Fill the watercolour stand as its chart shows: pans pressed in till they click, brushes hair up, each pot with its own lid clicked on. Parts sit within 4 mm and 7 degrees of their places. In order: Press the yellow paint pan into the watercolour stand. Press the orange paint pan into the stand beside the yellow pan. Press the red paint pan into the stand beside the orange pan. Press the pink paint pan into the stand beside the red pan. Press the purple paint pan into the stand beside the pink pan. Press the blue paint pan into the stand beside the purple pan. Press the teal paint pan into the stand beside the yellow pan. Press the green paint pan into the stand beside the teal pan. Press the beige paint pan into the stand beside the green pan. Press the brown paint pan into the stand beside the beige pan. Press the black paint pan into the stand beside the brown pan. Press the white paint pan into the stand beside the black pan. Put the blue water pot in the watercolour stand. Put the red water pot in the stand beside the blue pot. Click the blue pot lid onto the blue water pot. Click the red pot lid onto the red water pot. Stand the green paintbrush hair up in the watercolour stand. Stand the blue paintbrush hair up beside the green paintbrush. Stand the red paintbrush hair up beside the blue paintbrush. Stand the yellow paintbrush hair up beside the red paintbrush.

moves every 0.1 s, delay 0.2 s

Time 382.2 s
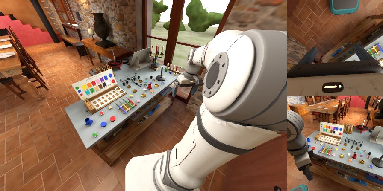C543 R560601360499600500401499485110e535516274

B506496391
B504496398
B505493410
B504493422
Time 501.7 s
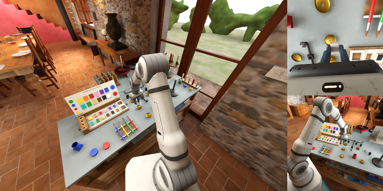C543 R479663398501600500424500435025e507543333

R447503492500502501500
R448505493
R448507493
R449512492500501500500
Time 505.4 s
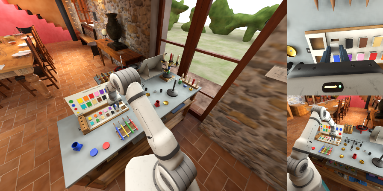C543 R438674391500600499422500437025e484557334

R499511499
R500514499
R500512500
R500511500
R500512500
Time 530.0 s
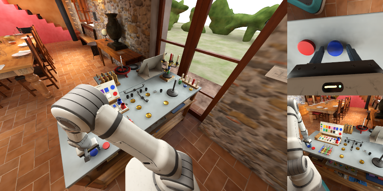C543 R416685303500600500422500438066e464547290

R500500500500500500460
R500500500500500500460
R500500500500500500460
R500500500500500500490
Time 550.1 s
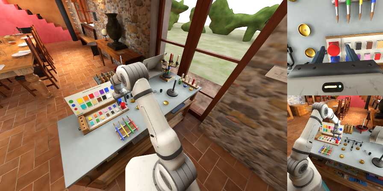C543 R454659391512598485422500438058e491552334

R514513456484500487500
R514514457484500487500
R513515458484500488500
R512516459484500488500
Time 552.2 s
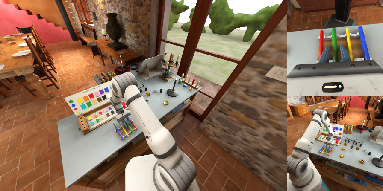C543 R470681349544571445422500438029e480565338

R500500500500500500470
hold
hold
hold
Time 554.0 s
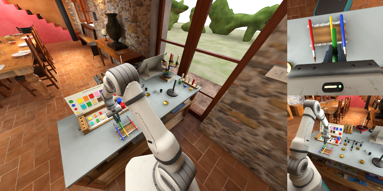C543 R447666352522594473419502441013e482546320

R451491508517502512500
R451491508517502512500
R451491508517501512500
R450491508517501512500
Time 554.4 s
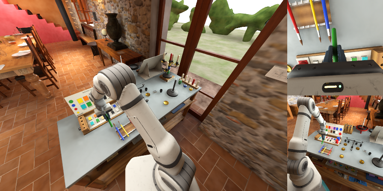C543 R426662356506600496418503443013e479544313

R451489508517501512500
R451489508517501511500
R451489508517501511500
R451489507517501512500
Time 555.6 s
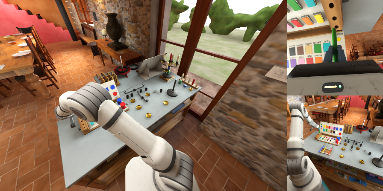C543 R369652364465573559414500449013e460556301

hold
hold
hold
hold
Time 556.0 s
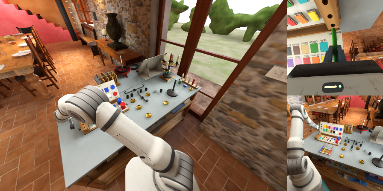C543 R368653364464571561414500449013e459556301

R501504501
R501507501
R501510501
R501509500
R501509500
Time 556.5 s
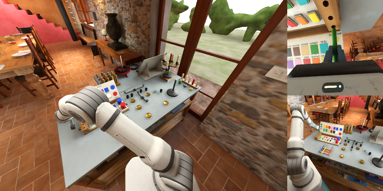C543 R368655364464571561414500449013e458557301

R500507500
R500505500
hold
hold
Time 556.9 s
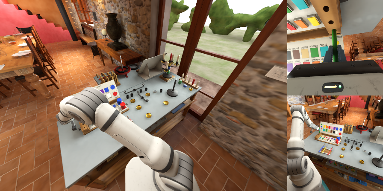C543 R368658364464571561414500449013e457559302

hold
R500508500
R500516500
R500519500
R500515500
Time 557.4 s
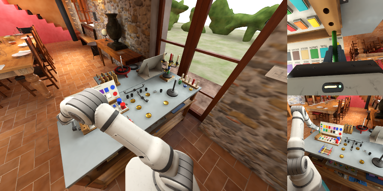C543 R368662364464571561414500449013e456561302

R500511500
R500508500
hold
hold
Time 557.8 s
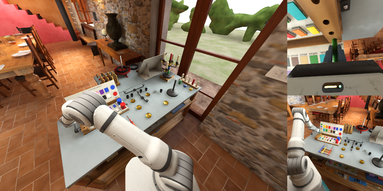C543 R368667365464571561414500449013e455564303

hold
R500501500499500500514
hold
hold
hold
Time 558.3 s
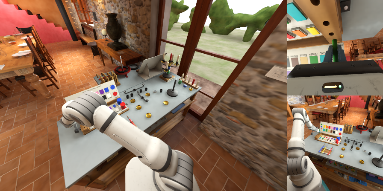C543 R368667365464571561414500449016e454564303

hold
hold
hold
hold
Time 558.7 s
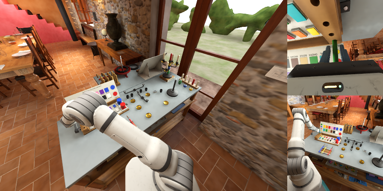C543 R368667364464571560414500449027e455564303

hold
hold
R505490491
R511480482
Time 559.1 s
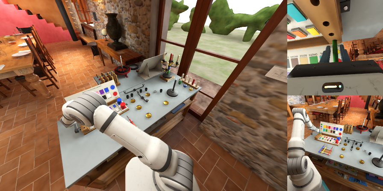C543 R368667365464571560414500449027e455564303

R517471474498500498500
R521472472494500496503
R525480476489500492500
R530489481485499489500
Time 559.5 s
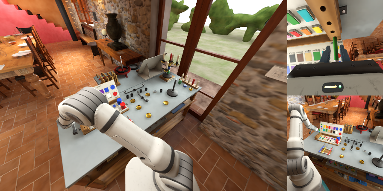C543 R374657356466574558414500449027e461553298

R533497486483499488500
R536502489482499488500
R537505491482498488500
R536507493482498488500
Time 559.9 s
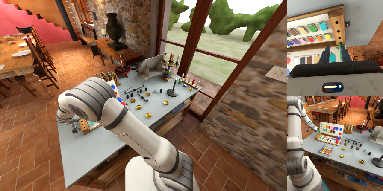C543 R387655349478589540415502448030e468545298

R536509494482499488500
R536510495483499488500
R536510496483499489500
R536510496482499489500
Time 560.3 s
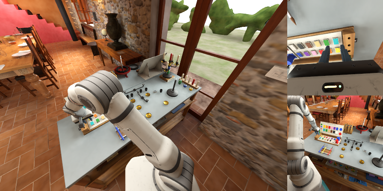C543 R402658347493598516417503445030e472544303

R536510496482499488500
R535510496483498488500
R535510496483498488500
R536509497483499488500
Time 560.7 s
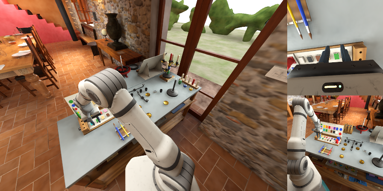C543 R416662345508599492418502443030e474546310

R536509497483499488500
R536508497483499488500
R535508497483498488500
R534509497484498488500
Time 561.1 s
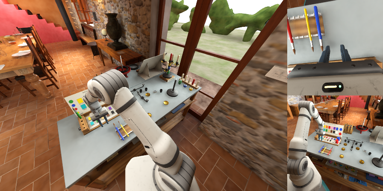C543 R431666344525592469420502440030e473552318

R534510497484499489500
R531511497484499489500
R522511498487499491500
R512510499491499494500
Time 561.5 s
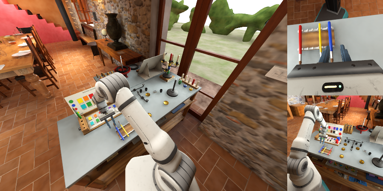C543 R445670343539577450421500439030e472560327

R505505499496500497500
hold
hold
hold
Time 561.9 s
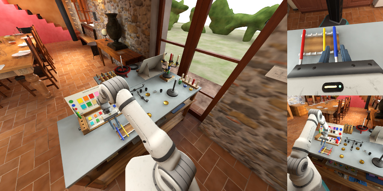C543 R448672343544571444421500438030e471565330

R503506496
R507512491500499500500
R510517486
R511519484
R510517487
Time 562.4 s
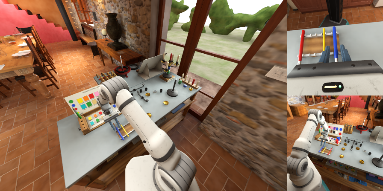C543 R450676340544571445422500438030e471566330

R507511491
R504505496
hold
R500500500
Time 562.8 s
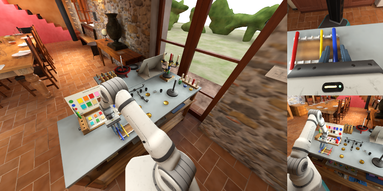C543 R453681335544571445422500438030e470566330

R500500500500500500469
hold
hold
hold
hold
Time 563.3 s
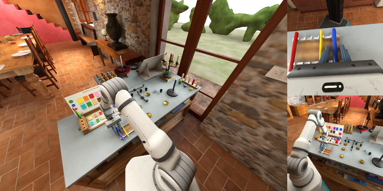C543 R454682335544571445422500438026e470566330

hold
hold
hold
R498490500503500502500
R495479502507500505500
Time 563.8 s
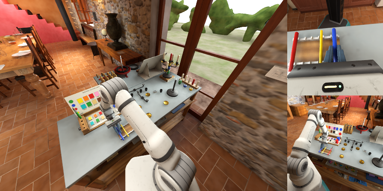C543 R454682335544571445422500438011e470566330

R490471503511501508500
R484469505514501510500
R476471508516501511500
R471474509517501511500
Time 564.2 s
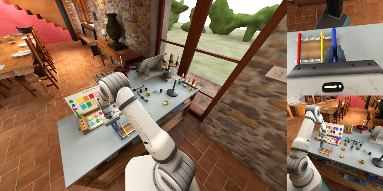C543 R450672337536582455421501438011e475554323

R467479509517502511500
R464483510517502512500
R461486511517501512500
R460489511517501512500
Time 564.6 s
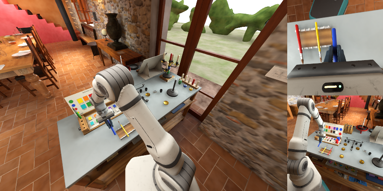C543 R437663340521595476420503441011e479544313

R459491511517501512500
R459493511517502512500
R459493512517501512500
R460493512517501512500
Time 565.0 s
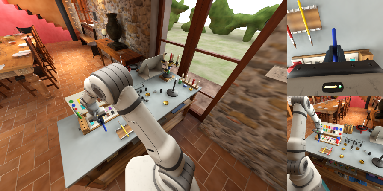C543 R420659345505600499418503443011e478541307

R459492511517501512500
R459492511517502512500
R459492512517502512500
R460492511517501512500
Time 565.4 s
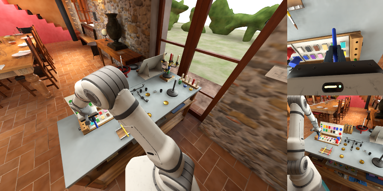C543 R403656350488597523416503445011e475541302

R460491511517501511500
R459492511517501511500
R459493511517502512500
R462496510517501512500
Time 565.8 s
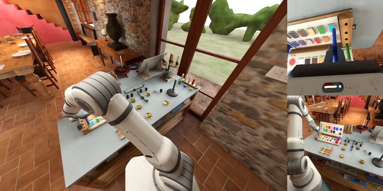C543 R386653354474586545415502447011e469545299

R472500508513501509500
R483504505509501506500
R493504503
R498502501502500501500
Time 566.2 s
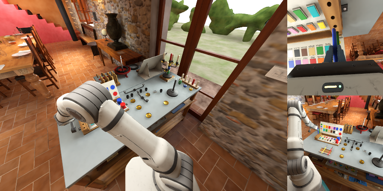C543 R375652357465573559414500449011e464549297

hold
hold
R501503500500500501500
R501507500
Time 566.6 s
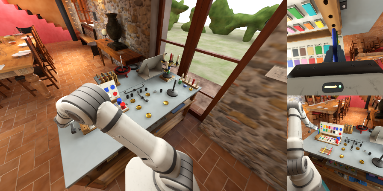C543 R374653357464571561414500449011e462551297

R500509500
R500509500
R500508500
R501508500
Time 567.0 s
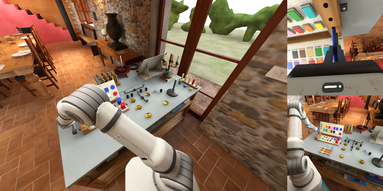C543 R374656357464570561414499449011e461553298

R500505500
hold
hold
hold
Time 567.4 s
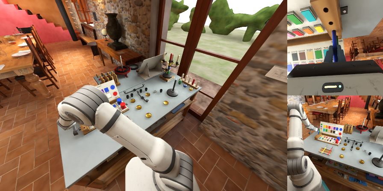C543 R374658357464570561414500449011e460554298

R500508500
R500516500
R500519500
R500515500
R501511500
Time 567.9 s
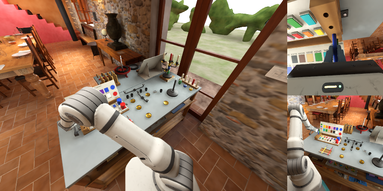C543 R374664357464570561414500449011e458557299

R500508500
hold
hold
R500502500499500500516
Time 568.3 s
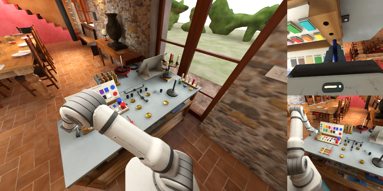C543 R374667357463570561414500449011e456559299

hold
hold
hold
hold
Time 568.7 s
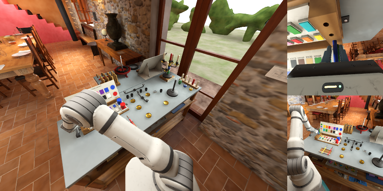C543 R374667357464571561414499449027e457559299

hold
hold
hold
hold
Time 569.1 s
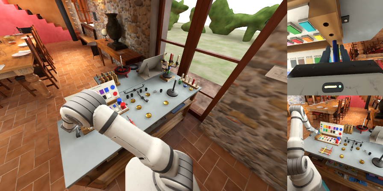C543 R374667357463571561414499449027e457559300

hold
R505489491
R511479482500500499500
R518470474497500498500
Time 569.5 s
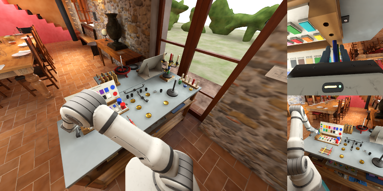C543 R375666356464571561414499449027e458558299

R524471473494500495503
R533478480489499492500
R541488487485499489500
R545497496483499488500
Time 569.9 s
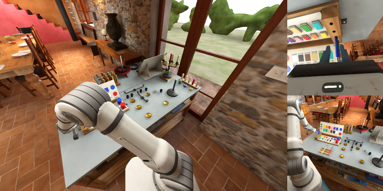C543 R384655347468577555414501449028e467545294

R545503502483499488500
R545507506483498488500
R545509508482498488500
R544510508482499488500
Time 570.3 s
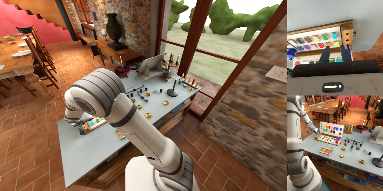C543 R402655346481592534416503446030e476539298

R544511508483499488500
R544512509483498488500
R544511509483498489500
R543509509483499489500
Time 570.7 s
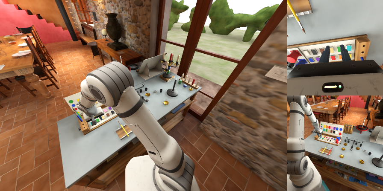C543 R420660350497599511417503444030e481539306

R543509509483499488500
R543509509483498488500
R544509510483498488500
R544508509483499488500
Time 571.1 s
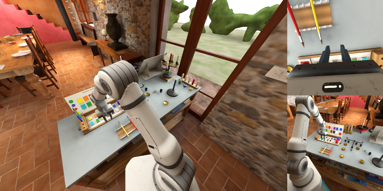C543 R438663354512598486419502441030e483543316

R544508509484499487500
R543508510484498488500
R543508510483498488500
R542509510483498488500
